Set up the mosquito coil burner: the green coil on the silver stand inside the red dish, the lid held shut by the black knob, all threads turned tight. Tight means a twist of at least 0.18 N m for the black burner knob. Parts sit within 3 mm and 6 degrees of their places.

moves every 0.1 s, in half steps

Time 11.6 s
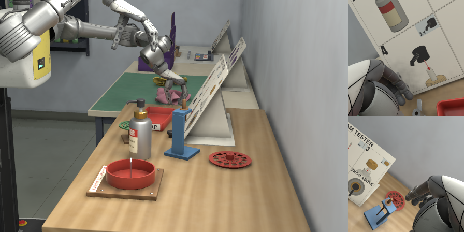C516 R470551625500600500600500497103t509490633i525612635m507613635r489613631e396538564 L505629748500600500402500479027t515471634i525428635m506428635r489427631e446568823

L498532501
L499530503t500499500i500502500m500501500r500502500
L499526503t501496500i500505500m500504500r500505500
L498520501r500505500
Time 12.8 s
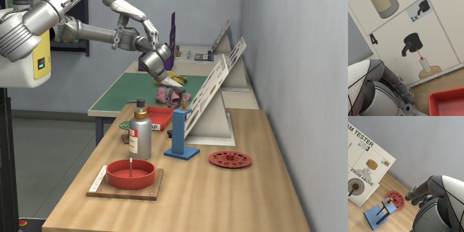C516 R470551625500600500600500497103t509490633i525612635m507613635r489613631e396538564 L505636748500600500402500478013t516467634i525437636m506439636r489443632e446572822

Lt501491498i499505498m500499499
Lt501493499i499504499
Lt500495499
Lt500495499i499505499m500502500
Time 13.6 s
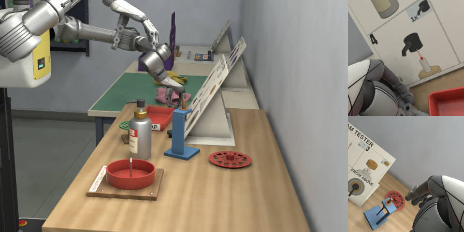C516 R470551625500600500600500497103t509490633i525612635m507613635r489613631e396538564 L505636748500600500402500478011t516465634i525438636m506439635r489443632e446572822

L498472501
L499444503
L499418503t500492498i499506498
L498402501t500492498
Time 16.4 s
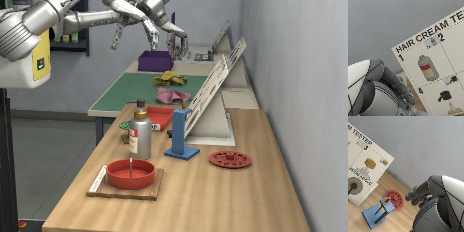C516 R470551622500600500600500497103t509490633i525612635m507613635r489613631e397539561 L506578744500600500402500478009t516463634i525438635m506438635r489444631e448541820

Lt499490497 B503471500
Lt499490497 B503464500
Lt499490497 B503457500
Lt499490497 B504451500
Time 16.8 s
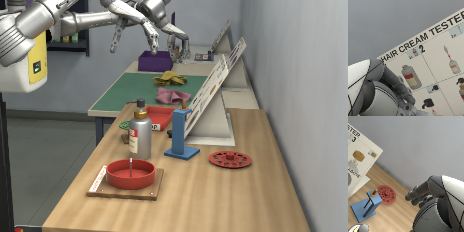C516 R471551604500600500600500497103t509490633i525612635m507613635r489613631e397539546 L506578727500600500402500478009t516463634i525438635m506438635r489444631e449541804

Lt499490497 B505446500
Lt499490497 B505442500
Lt499490497 B505438500
Lt499490497 B506434500
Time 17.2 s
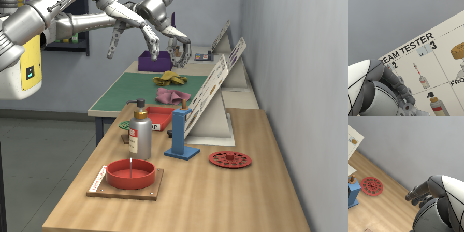C516 R472551578500600500600500497103t509490633i525612635m507613635r489613631e398539521 L508578701500600500402500478009t516463634i525438635m506438635r489444631e450541779

Lt499490497 B506432500
Lt499490497 B506431499
Lt499490497 B506430499
Lt499490497 B506430500
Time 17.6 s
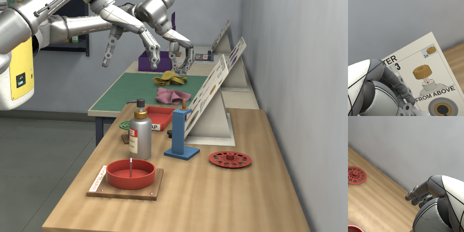C516 R474551547500600500600500497103t509490633i525612635m507613635r489613631e400539491 L509578670500600500402500479009t516463634i525438635m506438635r489444631e451541749

Lt499490497 B506431500
Lt499490497 B506433500
Lt499490497 B506436500
Lt499490497 B505439500
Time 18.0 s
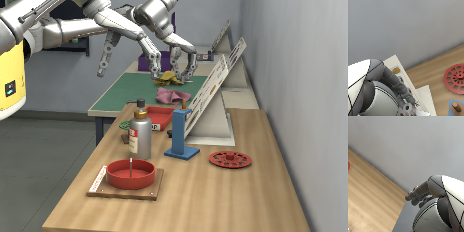C516 R475551518500600500600500497103t509490633i525612635m507613635r489613631e401539462 L510578641500600500402500479009t516463634i525438635m506438635r489444631e453541720

Lt499490497 B505443500
Lt499490497 B504448500
Lt499490497 B504454500
Lt499490497m500504498 B503461500
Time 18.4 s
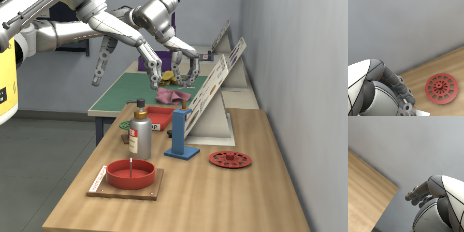C516 R476551496500600500600500497103t509490633i525612635m507613635r489613631e402539439 L511578619500600500402500479009t516463634i525438635m506438635r489444631e453541697

Lt499490497 B503467500
Lt499490497 B502474500
Lt499490497m500503499 B502482500
Lt499490497 B501489500
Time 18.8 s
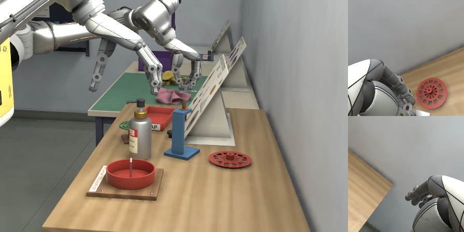C516 R476551486500600500600500497103t509490633i525612635m507613635r489613631e403539427 L512578609500600500402500479009t516463634i525438635m507439635r489444631e454541686

Lt499490497
Lt499490497
Lt499490497
Lt499490497
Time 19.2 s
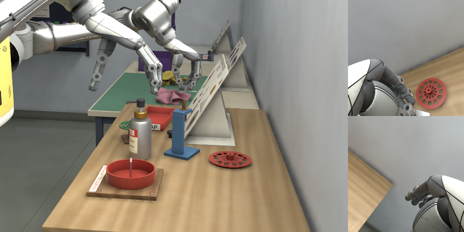C516 R476551487500600500600500497103t509490633i525612635m507613635r489613631e403539426 L512578610500600500402500479009t516463634i525438635m507438635r489444631e454541684

Lt499490497
Lt499490497
Lt499490497
Lt499490497
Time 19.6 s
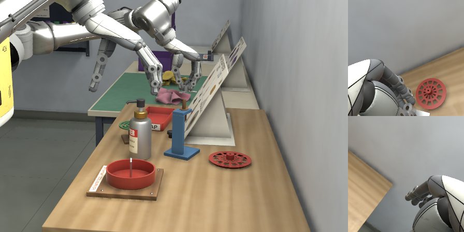C516 R477551486500600500600500497103t509490633i525612635m507613635r489613631e403539426 L512578609500600500402500479009t516463634i525438635m507438635r489444631e454541684

Lt499490497
Lt499490497
L495494498500498500500t499490497
L487480488500490500500t499490497
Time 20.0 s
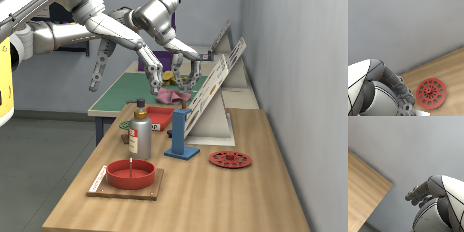C516 R477551486500600500600500497103t509490633i525612635m507613635r489613631e403539426 L511577609500600500403500477009t516463634i525438635m507438635r489444632e454541684

L474478473500484500500t499490497
L455500450500482500500t499490497m500504498e524474453
L443528435500482500500t498490497e525462445
L441540430500482500500t498490497e525452434
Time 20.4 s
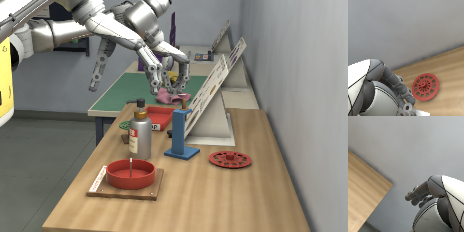C516 R476551486500600500600500497103t509490633i525612635m507613635r489613631e403539426 L502579597500600500407500464009t516464634i525439635m507439635r489444631e458535675

L440546432500482500500t498490497e526454423
L441548434500482500500t498490497e524456417
L441550436501482502500t498490497e522458412
L444552437501482502500t498490497e521472403
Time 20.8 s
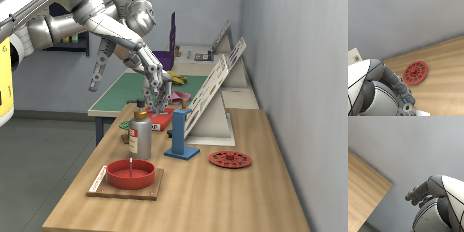C516 R476551486500600500600500497103t509490633i525612635m507613635r489613631e403539426 L489591583500600500413501451009t516464634i525439635m507439635r489444631e463525658

L444554437500482500500t498490497e520486400
L445556439498482501500t498490497e515490397
L448558442499480503500t498490497e513506398
L452562447501480502500t498490497e512520407
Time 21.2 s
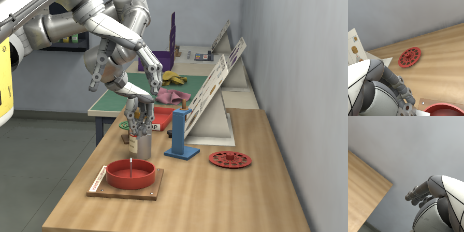C516 R476551486500600500600500497103t509490633i525612635m507613635r489613631e403538426 L478604569500600500421500439009t516464634i525439635m507439635r489444631e466523636

L459560457500484500500t498490497e505520413
L474550475498488501500t498490497e502516444
L488536489498492501500t498490497e503520473
L496520499t498490497
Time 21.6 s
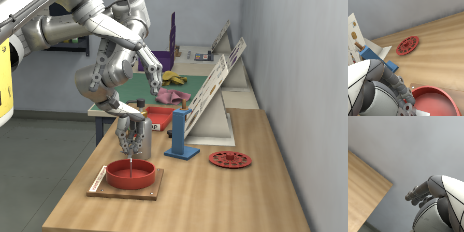C516 R476551486500600500600500497103t509490633i525612635m507613635r489613631e403539426 L473614564500600500426500433009t516464634i525439635m507439635r489444631e467527623

Lt498490497
L497498503t498490497
Lt498490497m500503499
Lt498490497
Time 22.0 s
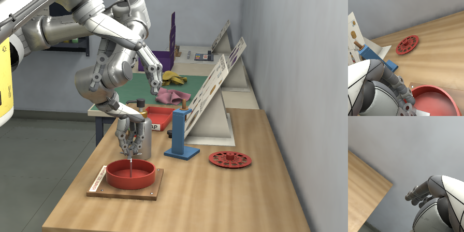C516 R476551486500600500600500497103t509490633i525612635m507613635r489613631e403539426 L473614564500600500426500433009t516464634i525439635m507439635r489444631e467527622

Lt498490497
L500500500t498490497
L500504500t498490497
L500506500t498490497
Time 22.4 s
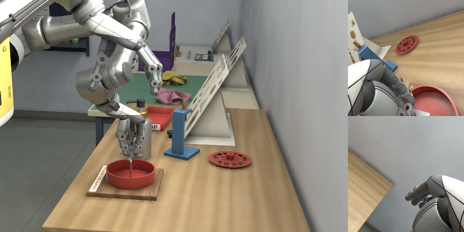C516 R477551486500600500600500497103t509490633i525612635m507613635r489613631e403539426 L473615564500600500426500433009t516464634i525439635m507438635r489444631e467528622

L498506501t498490497
L499506503t498490497
L497506503t498490497
L497506503t498490497
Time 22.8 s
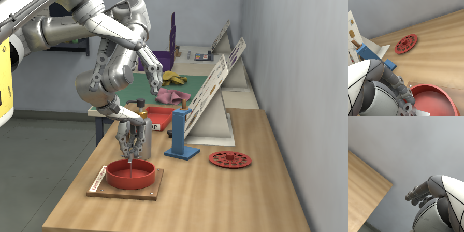C516 R477551486500600500600500497103t509490633i525612635m507613635r489613631e403539426 L473617564500600500426500433009t516464634i525439635m507438635r489444631e468529622

L498506501t498490497
L498504501t498490497
Lt498490497
Lt498490497
Lt498490497
Lt498490497
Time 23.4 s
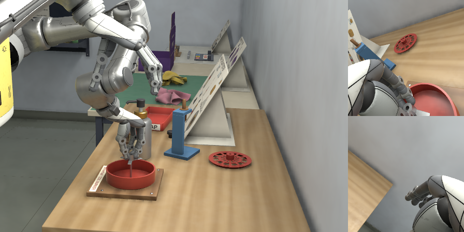C516 R476551486500600500600500497103t509490633i525612635m507613635r489613631e403539426 L473618564500600500426500433009t516464634i525439635m507438635r489444631e468530621

L499512503t498490497
L499530503t498490497
L498542501t498490497
L496546501t498490497
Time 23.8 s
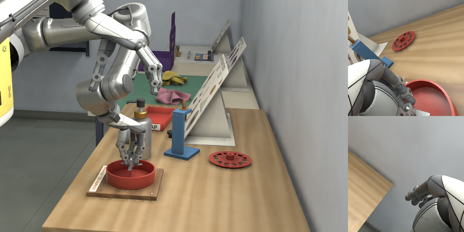C516 R476551486500600500600500497103t509490633i525612635m507613635r489613631e403539426 L473624564500600500426500433009t516464634i525439635m507438635r489444631e468534620

L497542503t498490497
L499534503t498491497i499506498
L499522503t499496499i499503499m500502499
L499510503t500501500i500499500m500499500
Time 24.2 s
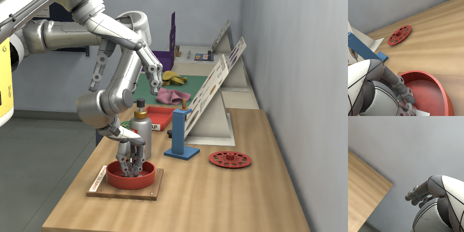C516 R477551486500600500600500497103t509490633i525612635m507613635r489613631e403539426 L473631564500600500426500433010t516464634i525438635m507438635r489444631e469539619

Lr500499500
L496498501i500499500m500499500
Lt500501500i500499500m500499500r500498500
Lt500502500i500498500m500498500r500497500
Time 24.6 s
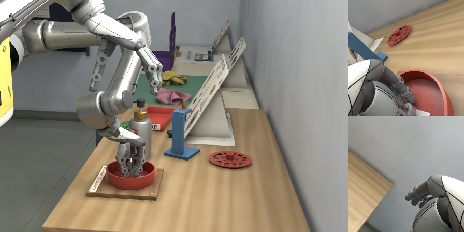C516 R476551486500600500600500497103t509490633i525612635m507613635r489613631e403539426 L473632564500600500426500433013t516466634i526437636m507437635r489443631e469539619

Lt499505500i500493500m500493500r500493500
Lm500493500r500491500
Lt500502500r500491500
L499492503500502500500t500499500i499499500m500499500r500493500
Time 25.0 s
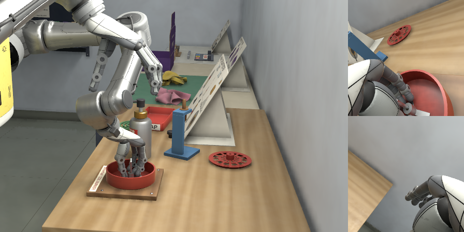C516 R476551486500600500600500497103t509490633i525612635m507613635r489613631e403539426 L473632564500600500426500433024t515470634i526430636m507430635r489433631e469539619

L499468503500508500500t500502500i499497500m500497500r500493500
L499440503499516498500t499506500i500493500m500493500r500491500
L499414503497518499500t498509500i500490500m500490500r500490500
L497400503497518499500t498511500i500489500m500489500r500489500
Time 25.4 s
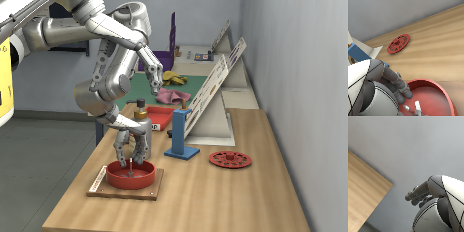C516 R477551486500600500600500497103t509490633i525612635m507613635r489613631e403539426 L474620564501600499420500440036t514475634i525423636m507423635r489423631e468530623

L496394508500520500500t498511500i500490500m500490500r500489500
L496394514500520500500t498511500i500490500m500490500r500489500
L495396523498518501500t498511500i500489500m500490500r500489500
L496400536498518501500t498511500i500489500m500489500r500490500
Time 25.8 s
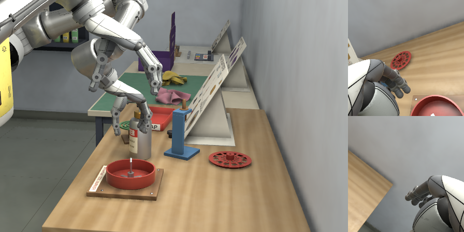C516 R476551486500600500600500497103t509490633i525612635m507613635r489613631e403539426 L473597566501600498412500453063t512489634i525409636m507410635r489408632e463514633

L493410553498520501500t498511500i500489500m500489500r500490500
L492420568499520498500t498511500i500490500m500489500r500490500
L491436584500518500500t498510499i500490500m500489500r500489500
L490452593498518501500t499510499i500493500m500489500r500490500
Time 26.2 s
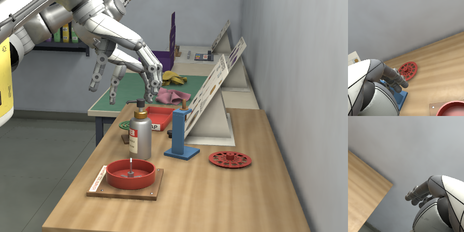C516 R476551486500600500600500497103t509490633i525612635m507613635r489613631e403539426 L472580580501600497406500466092t510503634i525395636m507395635r489395632e455503655

L488468600498518501500t499507499i500493499r500492500
L489482606500518500500
L489492608500518500500
L487496608498518501500e409522626
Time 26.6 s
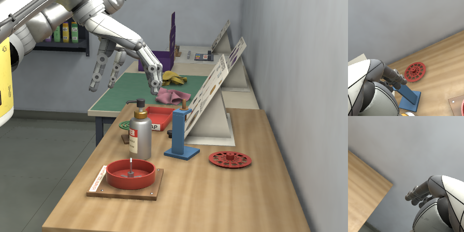C516 R477551486500600500600500497103t509490633i525612635m507613635r489613631e403539426 L470576602501600496402500480104t509510633i525388635m507388635r489387632e441505684

L487498608498518501500e394526620
L487500607500518500500e386532610
L487504607500520500500e376538599
L489510606497520499500
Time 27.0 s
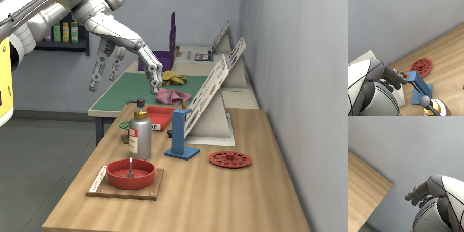C516 R476551486500600500600500497103t509490633i525612635m507613635r489613631e403539426 L468576625500600495400500495104t509510633i525388635m507388635r489387632e416511709

L490524603497518499500
L490538597498518501500
L490554586500518500500
L492570573499518498500
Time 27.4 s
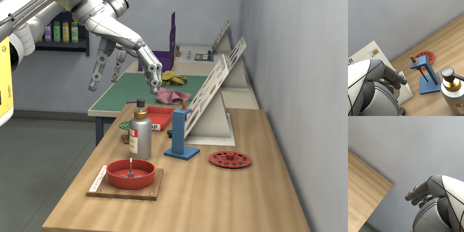C516 R476551487500600500600500497103t509490633i525612635m507613635r489613631e403539426 L467584646500600494400500509104t509510633i525388635m507388635r489387632e390520721

L495584557497518499500
L494594542497518499500
L495596529499518498500
L495590517500518500500
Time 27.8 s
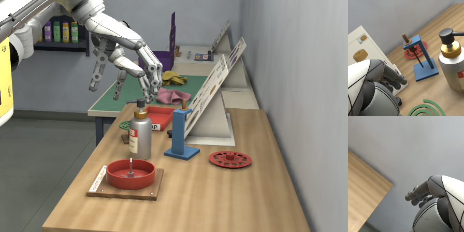C516 R476551486500600500600500497103t509490633i525612635m507613635r489613631e403539426 L466604656500600492403501523104t509510633i525388635m507388635r489387632e384523723

L496572508498514501500
L497548503497508499500
L497522499499504498500
hold
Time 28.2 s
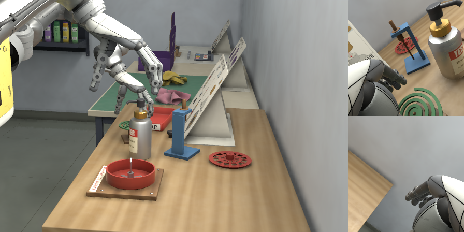C516 R477551487500600500600500497103t509490633i525612635m507613635r489613631e403539426 L466616657499600492405502531104t509510633i525388635m507388635r489387632e388526724

L497498499
hold
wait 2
L500498500
L499498498
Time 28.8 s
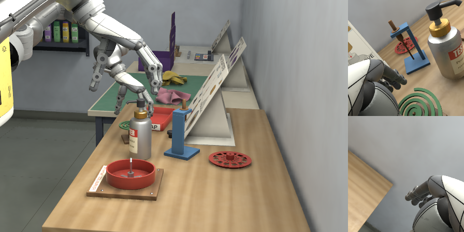C516 R477551486500600500600500497103t509490633i525612635m507613635r489613631e403539426 L466616657499600492405502531104t509510633i525388635m507388635r489387632e388526724

L499498498
hold
hold
L497500499
L497512499
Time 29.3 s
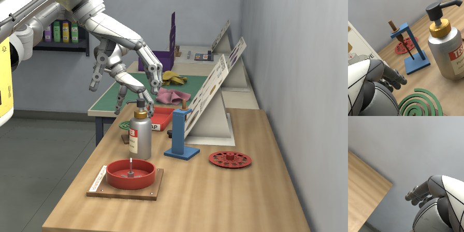C516 R476551486500600500600500497103t509490633i525612635m507613635r489613631e403539426 L466616657499600492405502530104t509510633i525388635m507388635r489387632e388526723

L499526498
L499532498e528504496
L499530496
L497522499
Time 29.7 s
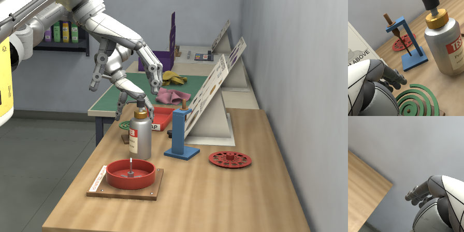C516 R477551486500600500600500497103t509490633i525612635m507613635r489613631e403539426 L466622656499600492405502531104t509510633i525388635m507388635r489387632e393527723

L496518499t500497501i500503501m500501500r500502500
L497510499t501493501i500507501m500505500r500505500
Lt502490501i500510501m500508500r500508500
Lt502490500i500510500m500510500r500510500
